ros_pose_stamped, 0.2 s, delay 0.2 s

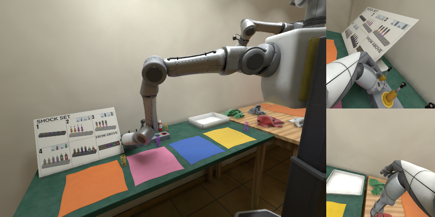R 561 31 498, 0 0 -100, 100 0 0, 104, tips 9 -10 133, 25 112 135, 7 113 135, -11 113 131. L 348 817 64, 85 6 -52, 8 -100 2, 6, tips 16 -33 134, 17 -63 136, 7 -48 68, -11 -47 60. Base. Camera -537 626 482, 97 -4 -25, -6 -100 -6
right_pose: {position: {x: 0.5613, y: 0.0308, z: 0.4983}, orientation: {x: 0.707, y: 0.707, z: -0.002, w: 0.000}}
right_gripper: {position: 0.1037}
right_thumb: {thumb_x: 0.0088, thumb_y: -0.0099, thumb_z: 0.1331}
right_index: {index_x: 0.0249, index_y: 0.1122, index_z: 0.1349}
right_middle: {middle_x: 0.0065, middle_y: 0.1127, middle_z: 0.1353}
right_ring: {ring_x: -0.0114, ring_y: 0.1131, ring_z: 0.1314}
left_pose: {position: {x: 0.3482, y: 0.8173, z: 0.0643}, orientation: {x: -0.870, y: -0.042, z: -0.491, w: 0.010}}
left_gripper: {position: 0.0064}
left_thumb: {thumb_x: 0.0158, thumb_y: -0.0334, thumb_z: 0.1338}
left_index: {index_x: 0.0169, index_y: -0.0635, index_z: 0.1356}
left_middle: {middle_x: 0.0071, middle_y: -0.0484, middle_z: 0.0682}
left_ring: {ring_x: -0.0107, ring_y: -0.0466, ring_z: 0.0605}
base: {forward: 0.0000, left: 0.0000, turn_left: 0.000}

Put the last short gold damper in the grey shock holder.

right_pose: {position: {x: 0.5611, y: 0.0309, z: 0.4983}, orientation: {x: 0.707, y: 0.707, z: -0.001, w: 0.000}}
left_pose: {position: {x: 0.3482, y: 0.8172, z: 0.0642}, orientation: {x: -0.870, y: -0.042, z: -0.491, w: 0.010}}
left_gripper: {position: 0.0089}
left_thumb: {thumb_x: 0.0151, thumb_y: -0.0304, thumb_z: 0.1334}
left_index: {index_x: 0.0165, index_y: -0.0672, index_z: 0.1355}
left_middle: {middle_x: 0.0071, middle_y: -0.0484, middle_z: 0.0680}
left_ring: {ring_x: -0.0107, ring_y: -0.0467, ring_z: 0.0605}
